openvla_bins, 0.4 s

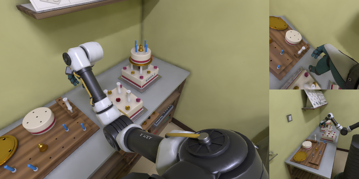R -271 -26 647, -5 71 71, -90 -34 28, 34, tips 15 22 124, 24 71 126, 6 71 125, -10 40 66, -21 39 59. Base. Head -41 44. Camera 717, 0 -72 -70

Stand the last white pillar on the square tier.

62 152 157 128 105 101 90 128 128 128 128 128 128 128 128 128 128 128 128 128 128 128 128 128 128 128 128
